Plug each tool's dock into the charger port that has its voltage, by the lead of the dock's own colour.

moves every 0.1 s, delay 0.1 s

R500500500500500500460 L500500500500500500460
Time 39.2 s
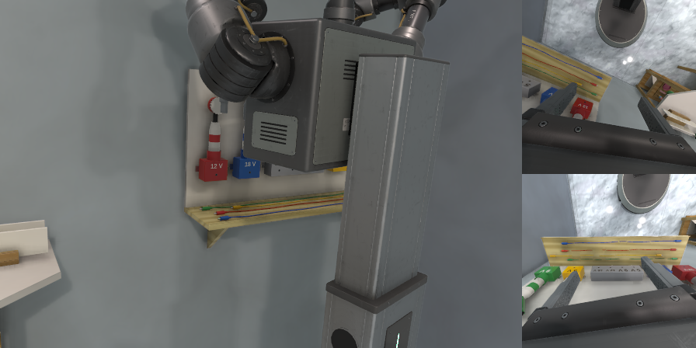C513 R565517621500600499428500430110e618429589 L486526552500600500429500430110e452431503

R502507500499499501460 L496504502501497500460
R504518501498498501460 L489510506503492499460
R508533500496496502500 L481518510506486498460
R510544500495495503500 L474524513508481496460
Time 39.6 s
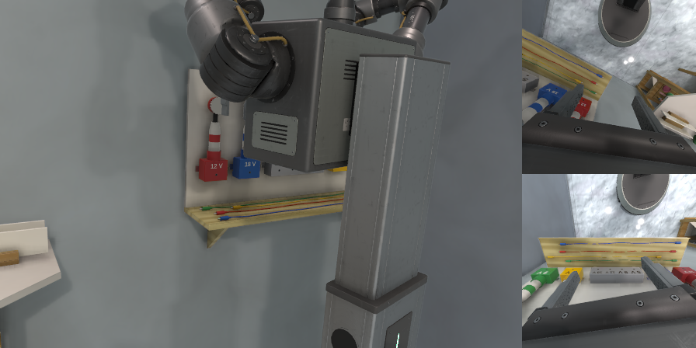C513 R567522621499600498430498429110e619431591 L483528553500600503434502425080e450432503

R512555496494494504500 L467532512510475495460
R514563492494493505460 L462539510511470494464
R514567487495492507460 L460544504511468494500
R515569483496492508460 L459549498511468495500
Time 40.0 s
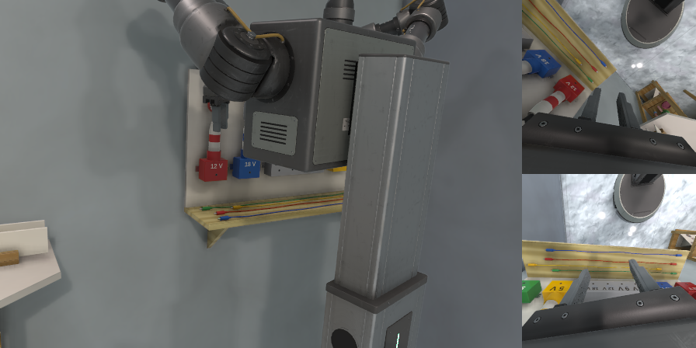C513 R572544620495599489437488424063e625444600 L470542557503598517464517408023e436442502

R513569480498491508467 L462551492510470495500e462539494
R511569479500491508500e526557505 L464552487510471495500e464541493
R507569481505489509500e523554501 L467552484510473494500e465545490
R503570484511486510500e520551498 L469554481511474494500e464552487
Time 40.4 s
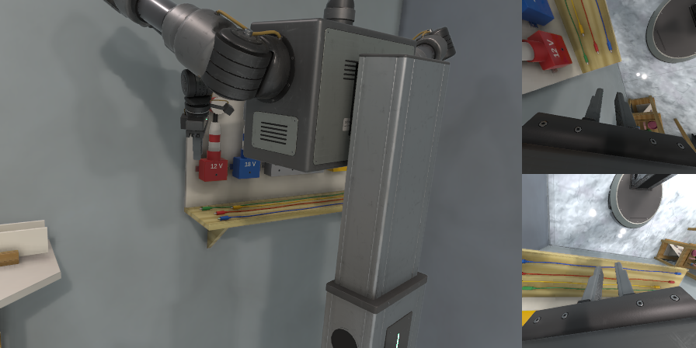C513 R578572613485598484448479417023e636468605 L455562552498595531505531405022e420458498

R494569494520481508500 L472555483514473491500e463560481
R485568507530476506500 L474556486518469489500e458576468
R474560521537471500500 L473551490521464487500e458591455
R463549530541466492500 L470545492523460486500e465593444
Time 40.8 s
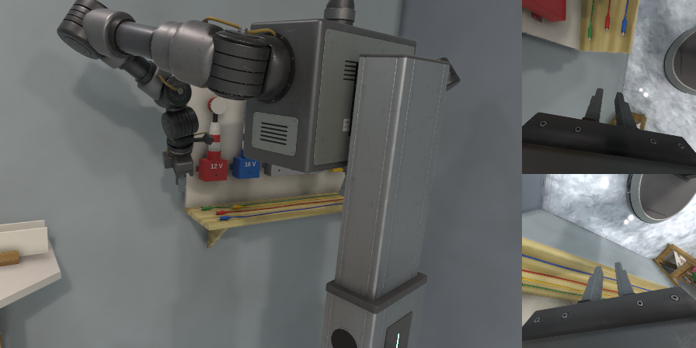C513 R575599612474596506476500403023e642491606 L445583546493587549544547423022e405481489

R450537528539463486500 L466537492523456487500e478582444
R439528517534462483500e466608486 L464530491521454489500e489570451
R433520502527463481500e453591490 L465521488518453490500e498558462
R429515489522464482500e446576493 L468517486517453489500e505546475
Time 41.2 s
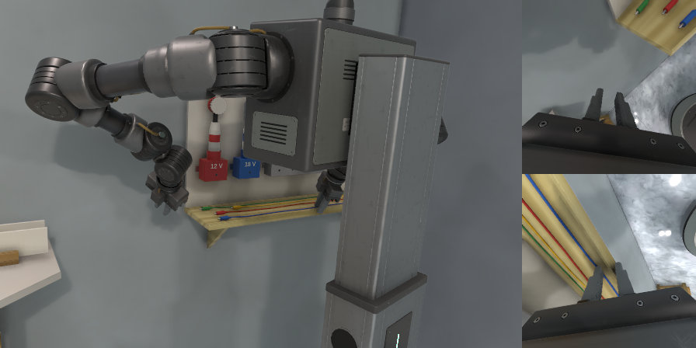C513 R556614617475589539526545415023e638532600 L433598541470572563582553478022e397514469

R499503502500499499500 L506496506497509502500e500489507 B500500500
hold
hold
hold
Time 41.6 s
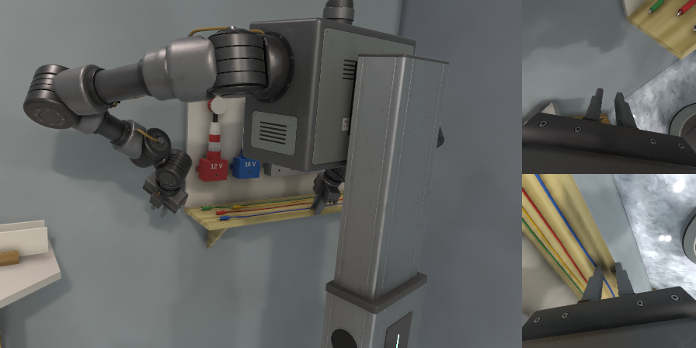C513 R555614617475589538528544415023e636536599 L433598541470572562582553479022e398517467

L500498500500501500500
R499497500 L499499500500500500500
R499490498501500501500 L497499499502495498500
R498482494502498502500 L495499496504489497500
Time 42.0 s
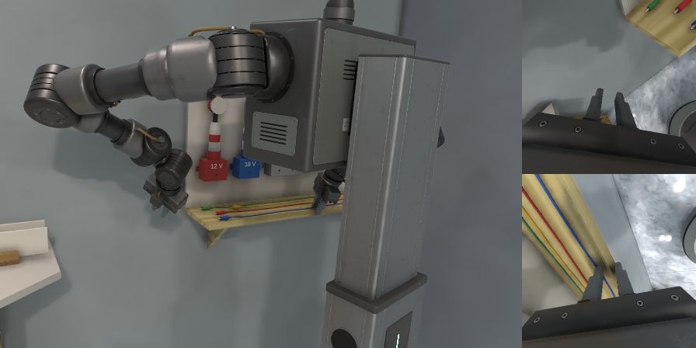C513 R555613617475589539527545415023e636536600 L433598540470572563582553479022e398517467

R492477488507492504500 L493499492505484495500
R485477483511487506500 L492499491506481494500
R481479484513486505500 L493500492507480494500e506533485
R477483487512487502500 L495500494507481494500e511552474
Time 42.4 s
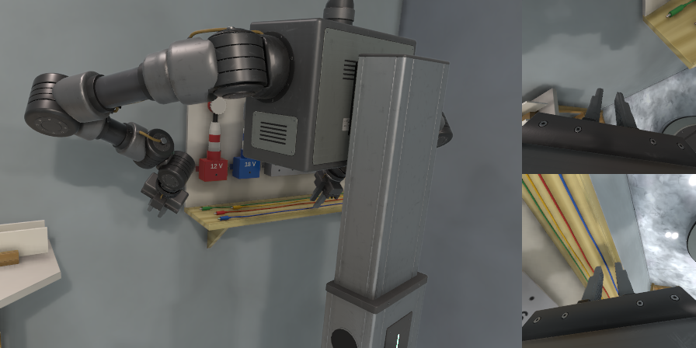C513 R552605611465583543534554423023e641533597 L430598538461570560588548502022e398521465

R473487489512488499500e499548459 L495500495506483495500e519566463
R470489489511488498500e493561447 L493499495506483495500e525567458
R469490488511487496500e482565443 L491499493506481495500e527556461
R458490487513483490500e459571454 L490498491508475493500e527546469
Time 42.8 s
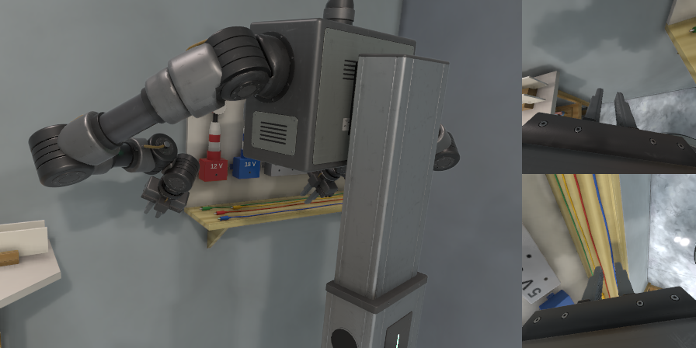C513 R542600606457576548545565439023e643548583 L428598535452568556588540527022e406544452

R445492486514479484500e431577461 L490498490510469491500e525536480
R435494487514475478500e414565485 L489499489512465489500e523529490
R432495488513474475500e409546506 L488499489513464489500
R438497489511476475500e417527516 L488499489512466490500
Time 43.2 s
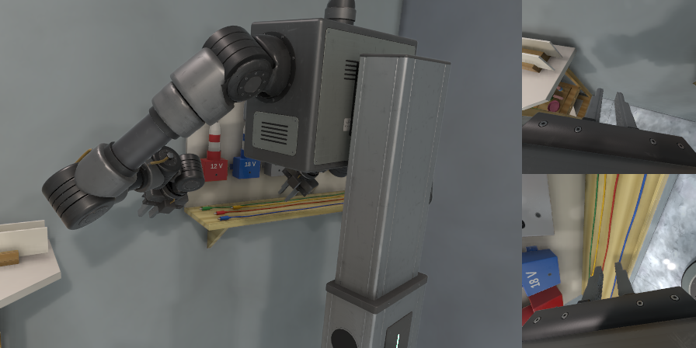C513 R521598599458575551573561469023e621575567 L424598530439567542571524566022e417560443

R445498488509478477500e424519511 L489499489510469491500
R455499489507481480500e436512505 L491499489508474492500
R463499490506484484500e448507502 L493500490507479494500
R472500493504488488500e462504500 L494500492506484496500
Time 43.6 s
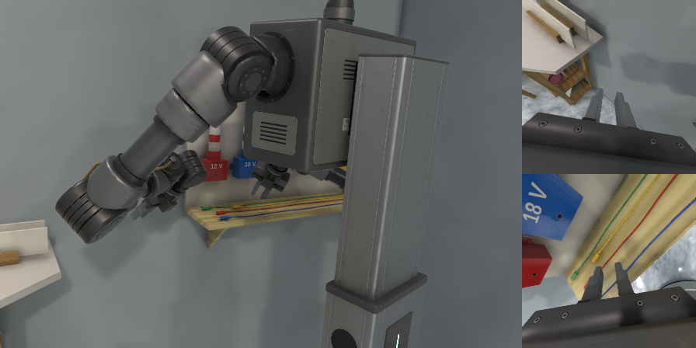C513 R500597593466579551592539501023e591584570 L421597526433570526541506591022e423567443

R480500495502491491500e473502500 L495500494504488497500
R489500497501495495500e485501499
hold
L500500500500500500500
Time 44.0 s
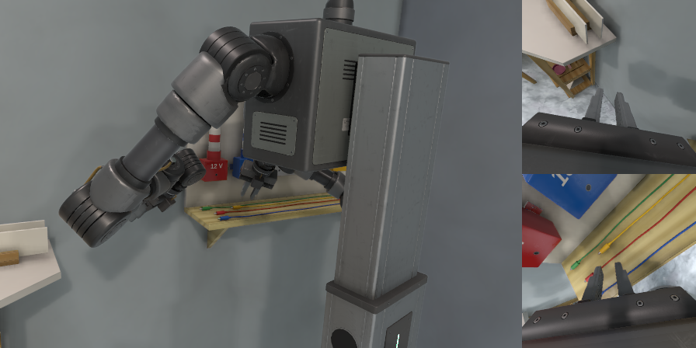C513 R493597590469581551595528512023e579585569 L419598524432571520528500596022e425568443

L500500500
hold
B501500502
B502500509
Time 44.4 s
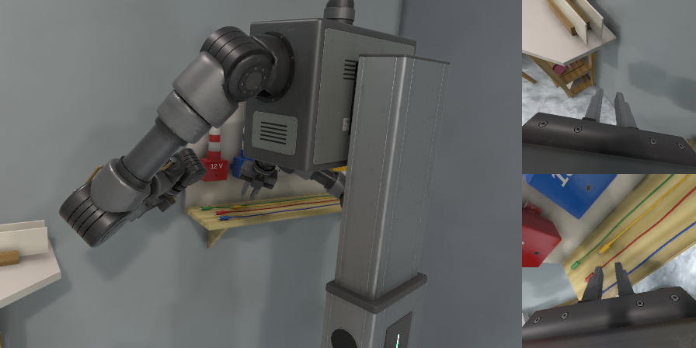C513 R493597590469580551595529512023e579585568 L419598524432571520528500596022e425568443

B503500519
B504500530
R499500499 L499500499 B505500539
R498500499 B507500548
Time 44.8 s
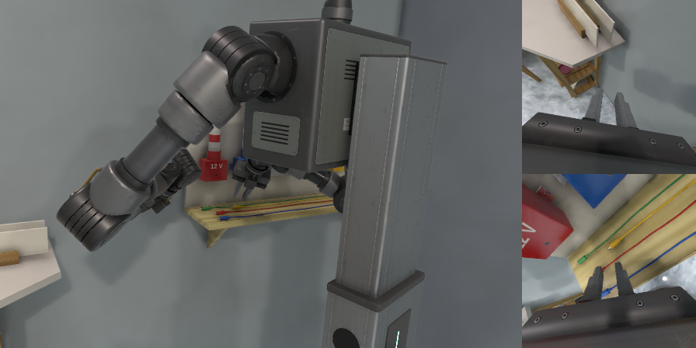C513 R485597588466580548594529518023e573585571 L415597516431571515522500598022e426568438

B509500557
L500500499 B510501564
B510501570
B511501575
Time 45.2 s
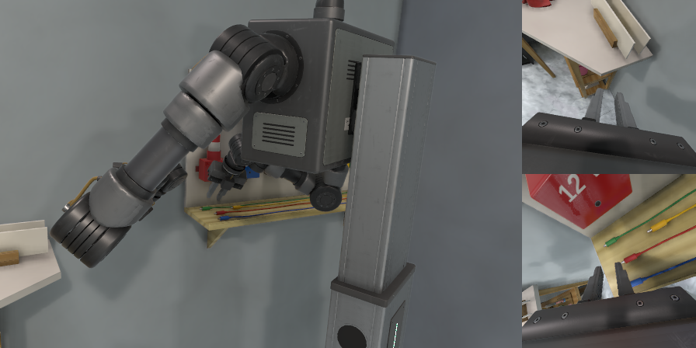C513 R464597578458581542589529534023e555585576 L407597496429571503505500600022e431568421

L499500499 B512501578
R499500499500499500500 L499500499500499500500 B512501579
B512501582
B512501582
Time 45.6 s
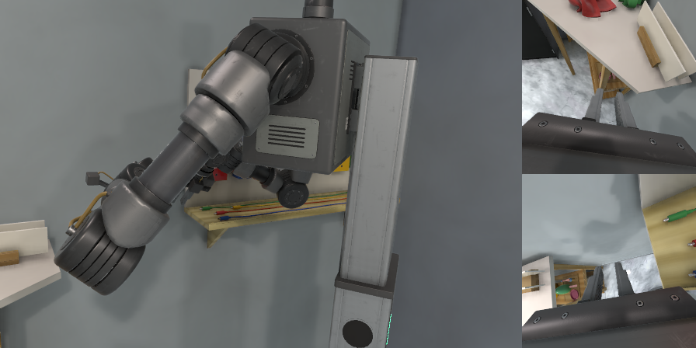C513 R438597559449581531579529555023e528585579 L403597465431571486481500598022e443568399

B512501580
B511501577
B511501573
R501499500 B510501568
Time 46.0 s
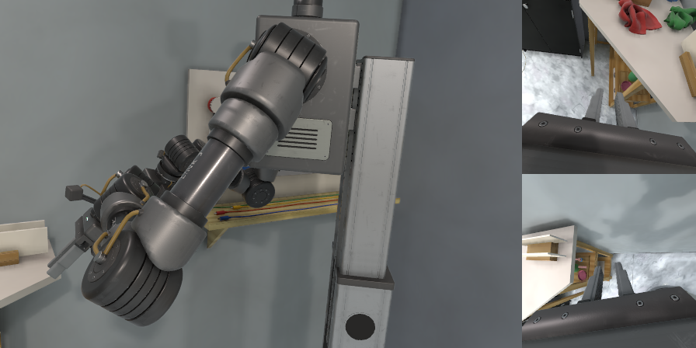C513 R418597534443581518563529572023e500585575 L405598435436571470458500591022e461568380

B509501561
R501500500 B508501553
L501499500 B507501547
R501500500 L501500501 B506501537
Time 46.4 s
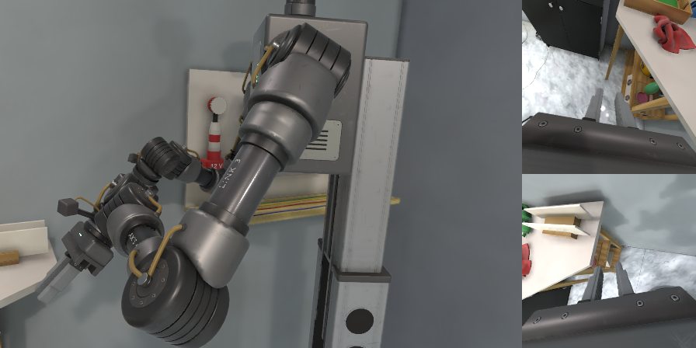C513 R407597513441581507550529582023e479585567 L412598413442571459442500582022e477568369

B504501527
R501500501500501500500 B503500518
R502500501 L501499501500501500500
B495500502
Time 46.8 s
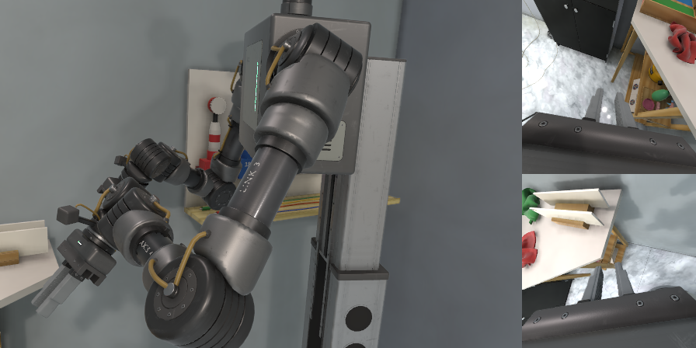C513 R403597504441581504544529585023e470585562 L416598405446571455437500577022e485568365

B485500500
B473500501
B462500501
B453500502
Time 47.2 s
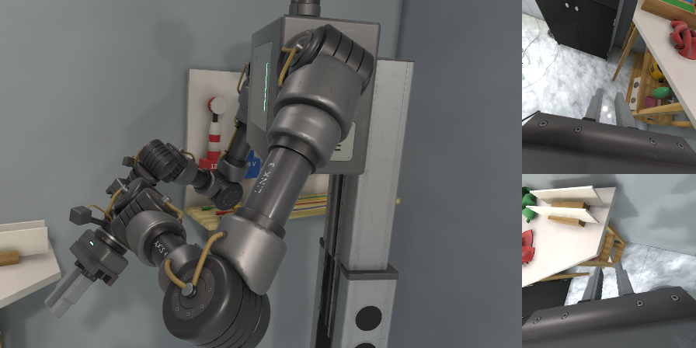C513 R410598506441581504545528585023e476585563 L422598407445571456437500578022e491568365

B445500502
B438500502
R501499499 B435500501
B433500501
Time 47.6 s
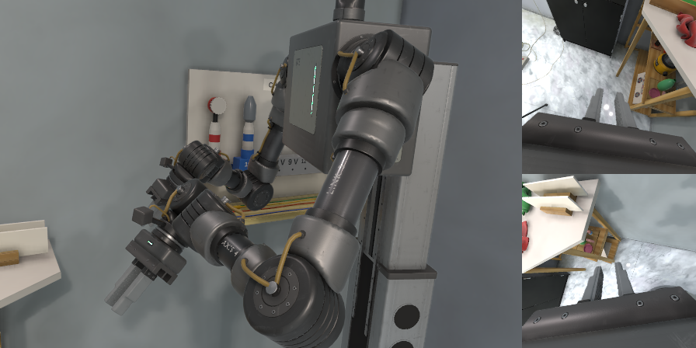C513 R435597510441581504544529585023e498585567 L447598411445571456437500578022e514568369

B433500500
B436500500
B441500500
B447500500
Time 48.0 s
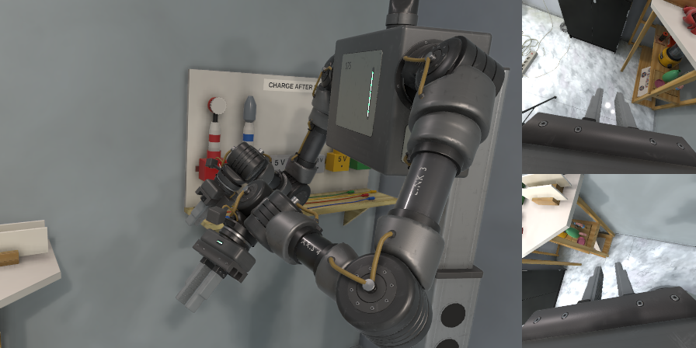C513 R463597515441580504544529585023e526585571 L475597415445571456437500578022e542568374

B456500500
B466500500
B476500500
B487500500
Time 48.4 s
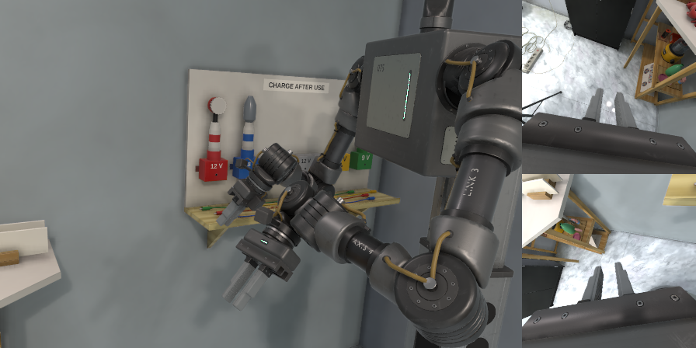C513 R481597518441580503544529585023e545585575 L493597418445571456437500578022e561568377

B496500497
B501500490
B501500479
L501500501 B500500469
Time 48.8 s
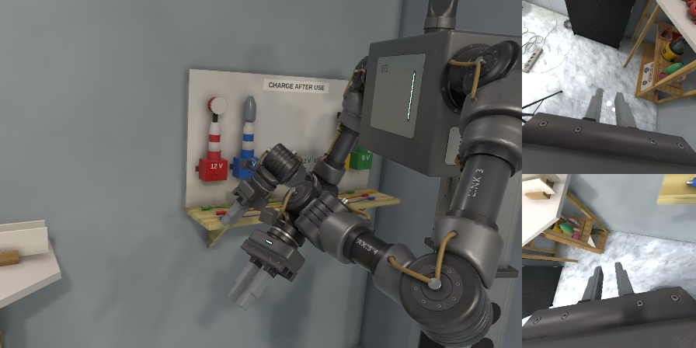C513 R482597519441581504545529584023e549585576 L493598420445571456438500579022e564568378

B500500460
R502499500 B500500454
R501500500 L500500501 B500500446
B500500439
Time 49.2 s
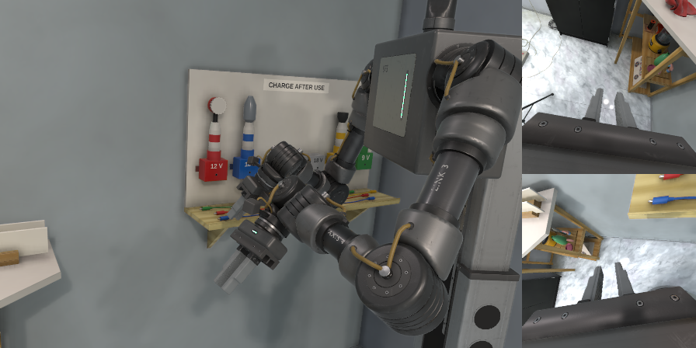C513 R486597535442581512555529578023e558585581 L485597435440571464448500586022e551568383

R501500500 L500500501 B500500432
B500500429
B500500424
L501500500 B500500421
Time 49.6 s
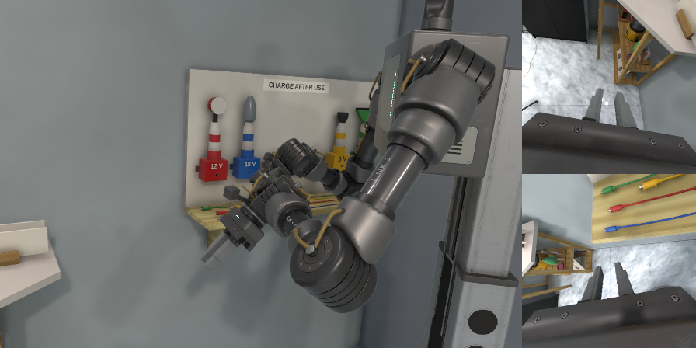C513 R497597558446581523570529565023e576585589 L475598461433571477467500594022e530568396

R500500500 B500500419
B500500416
B500500418
B500500418
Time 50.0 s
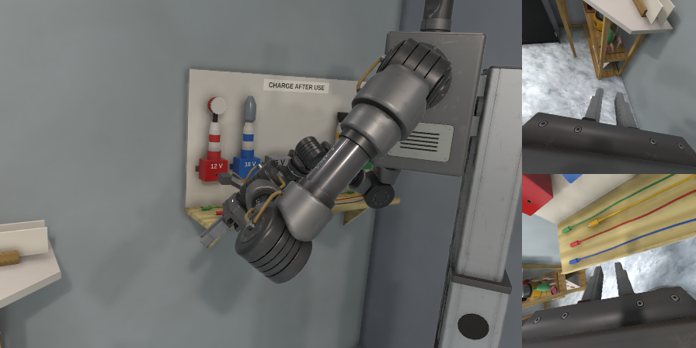C513 R515597583453581536584529546023e599585593 L470598493430571493491500600022e508568417

L500499500 B500500421
B500500424
B501500429
B501500436
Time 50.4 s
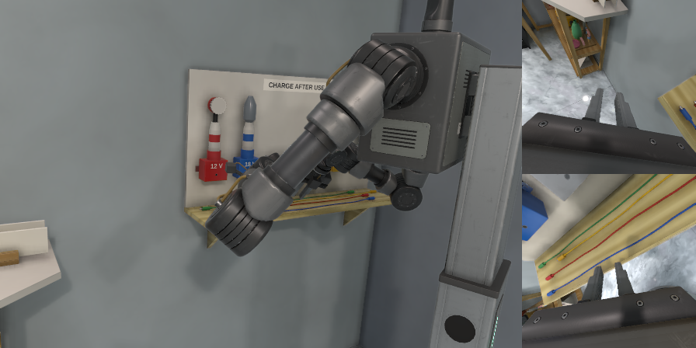C513 R538597601462581546592529526023e623585592 L473597525430571510514500599022e493568443

B500500442
L500500499 B500500449
B500500457
R499500499 B500500466
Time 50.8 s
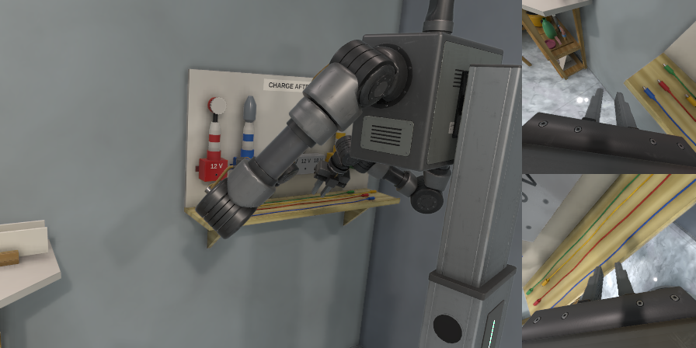C513 R556597611470581551595529510023e639585588 L480597546433571521530500595022e485568463

L499500499 B500500475
B500500484
R499499499 L499500498
hold
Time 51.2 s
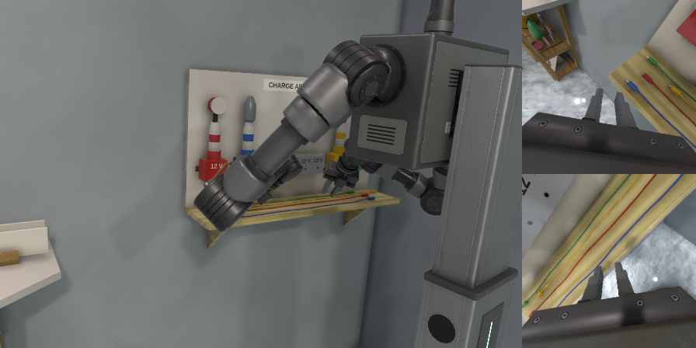C513 R564597614474581553596529504023e646585585 L484597555434571526537500593022e483568473

hold
hold
hold
hold
R508498510501502500500 L502498508501499500503
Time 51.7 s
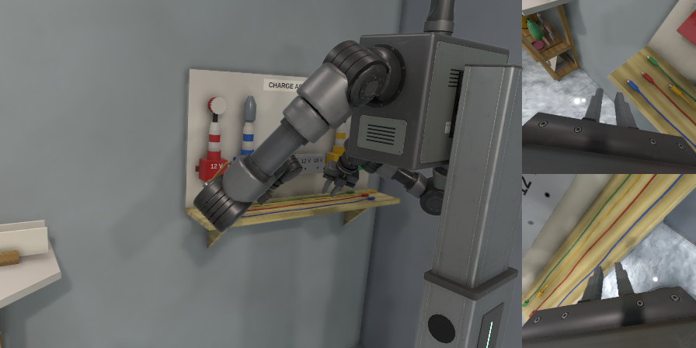C513 R564597614474581553596529504023e646585585 L483597554434571526537500593022e483568473

R517496521502505499500 L504496518503498500500
R528497534504509499500 L506496529505499500500
R535499544505512499500 L508498537506499499500
R542501553506515499500 L509502545506499498500
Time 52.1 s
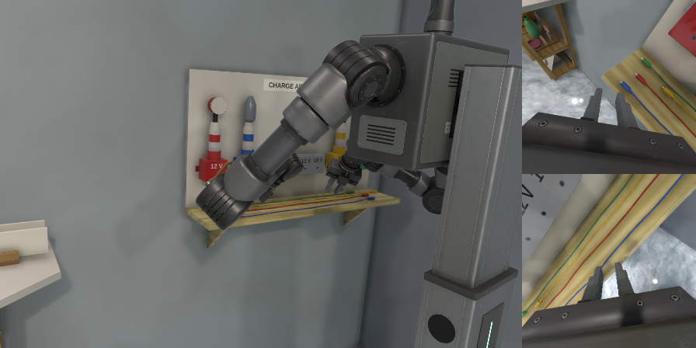C513 R569596621478579557596528499023e650584587 L485597560434570527535497594025e483568479

R545502558506516498500 L510505551505498498500
R547504560505518495500 L510507553502495500500
R548506562505519493500 L511508554500491502500
R549508561505520490500 L511509550497487504500
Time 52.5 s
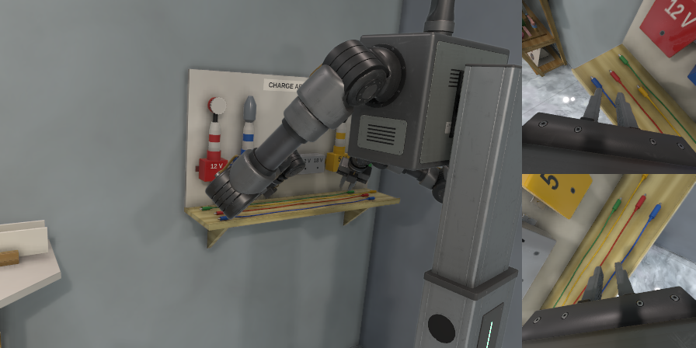C513 R586597643494575566595526480023e662577597 L488598579434569529532491594025e487567496

R549509559505520488500 L510509545496484505500
R546509554504520486500 L510508536496483506500
R541508548504519485500 L508506527497484507500
R534507540504517486500 L507505519498487506500
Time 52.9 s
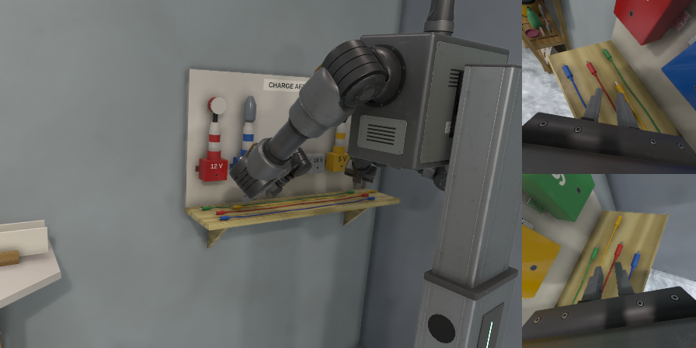C513 R606600666523569568589513456023e665569608 L492602597425565511512497599025e500561521

R528507532503514488500 L505504515498489505500
R521506523502510491500 L505504511498492504500
R516504516502506495500 L505502509499495503500
R509502508501503498500 L504502505
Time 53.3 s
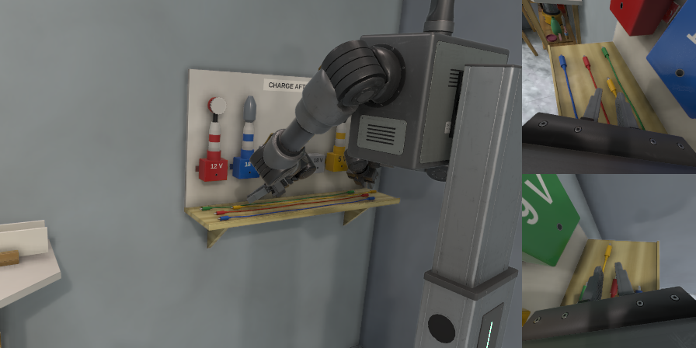C513 R618603680548561564580501439023e661563616 L494604604420560497496500600025e512555535

hold
hold
hold
R499500500
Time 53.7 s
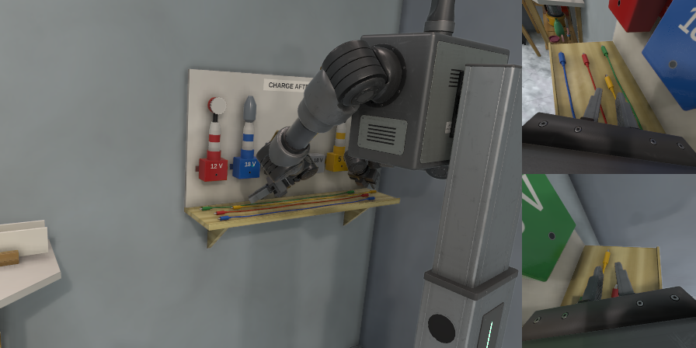C513 R620604682551559563578500437023e661561617 L496604605419558495494500600025e514554537

R502504506 L493503501
R507510517 L481509502
R511514524 L473513502500499500500
R512514523 L474514500
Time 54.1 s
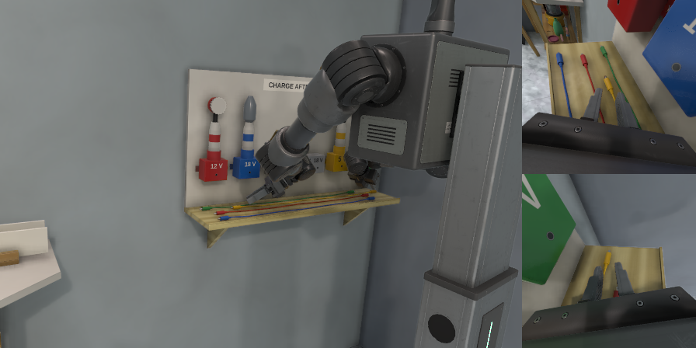C513 R621606684550559563578500437023e661560619 L493605606419559495494500600025e514554537

R510512516 L482511498
R507509509 L489509497
R504505503 L495505498
hold
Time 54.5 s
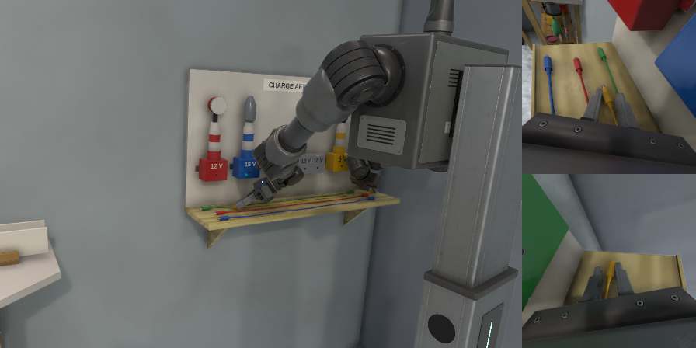C513 R625611692551559563578500437023e661556622 L484610605419559495494500600025e512553537

L499501499
R500500500
R500500500500500499478 L500501499500500500475
hold
hold
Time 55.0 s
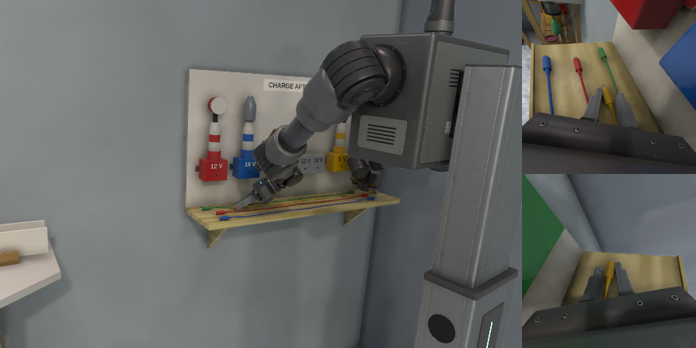C513 R626611692551559563578500437023e661556622 L484611605419559495494500600025e512553537

L499501500
hold
hold
hold
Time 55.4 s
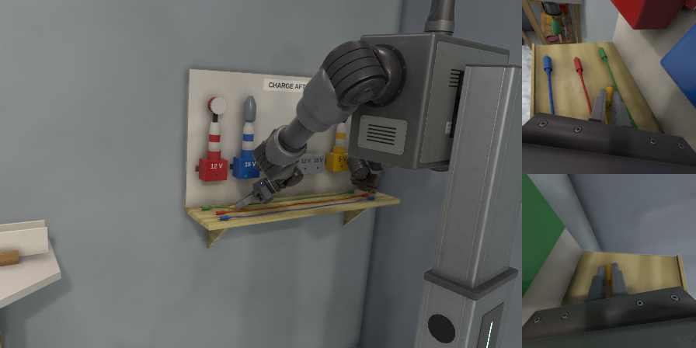C513 R626611692551559563578500437012e661556622 L484611605419558495494500600012e512553537

hold
R501493492500497502500 L504494498500502500500
R503486483499494505500 L510486495501505499500
R505482475498490511500 L516477493501511499500
R505479470497487516500 L522472494502516499500
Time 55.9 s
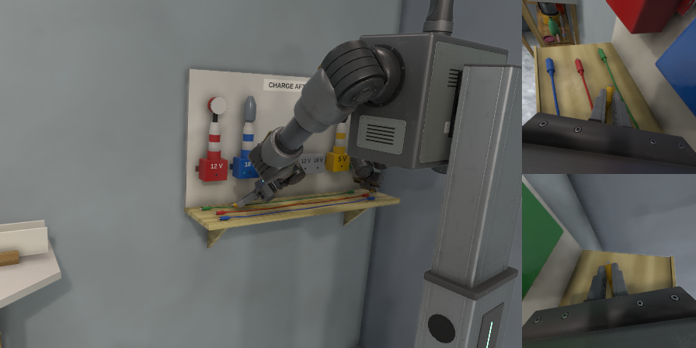C513 R626608688545562565581503442012e665557620 L487608604420559499498500600012e509555534

R503478467497484520500 L526471498502520500500
R499478466498482521500 L529472503502522500500
R494478466500479521500 L533474509502524499500
R488475465503477520500 L536474514502525499500
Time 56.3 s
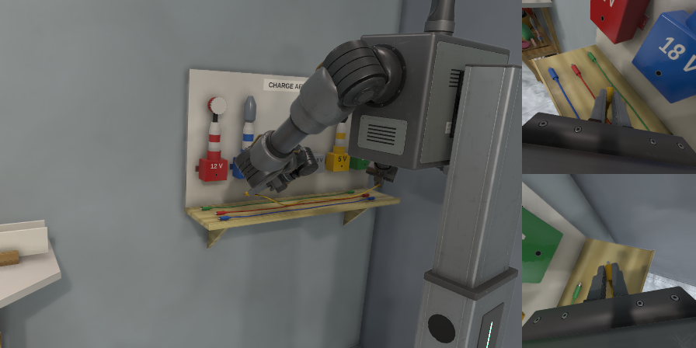C513 R626600675511572569589524460012e682566602 L497596604423559523526497597012e501557526

R478472467506474516500e515517452 L538476517502526499500
R467471471510473510500e517505469 L538478520502527499500
R456474480512472502500e507503484 L537481522502527498500
R449477489514473495500e491507497 L534484523502526498500
